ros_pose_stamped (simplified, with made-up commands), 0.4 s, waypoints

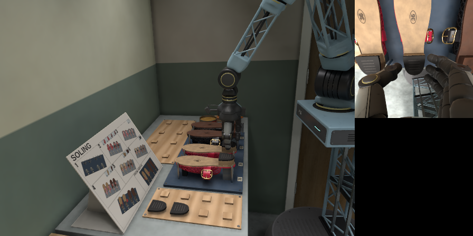R 505 81 118, -1 -4 -100, -21 -98 4, 61, tips 0 -43 176, 30 41 178, 0 41 178, -30 41 178. Camera 593 1146 604, 12 -94 -33, -99 -10 -6
pose: {position: {x: 0.5048, y: 0.0809, z: 0.1180}, orientation: {x: 0.994, y: -0.105, z: -0.002, w: 0.021}}
gripper: {position: 0.0610}
thumb: {thumb_x: 0.0000, thumb_y: -0.0429, thumb_z: 0.1760}
index: {index_x: 0.0303, index_y: 0.0413, index_z: 0.1783}
middle: {middle_x: 0.0000, middle_y: 0.0414, middle_z: 0.1783}
ring: {ring_x: -0.0303, ring_y: 0.0405, ring_z: 0.1779}

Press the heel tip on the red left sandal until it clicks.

pose: {position: {x: 0.5050, y: 0.0810, z: 0.1299}, orientation: {x: 0.994, y: -0.106, z: -0.002, w: 0.021}}
thumb: {thumb_x: 0.0000, thumb_y: -0.0429, thumb_z: 0.1762}
index: {index_x: 0.0303, index_y: 0.0411, index_z: 0.1784}
middle: {middle_x: 0.0000, middle_y: 0.0412, middle_z: 0.1784}
ring: {ring_x: -0.0303, ring_y: 0.0406, ring_z: 0.1779}
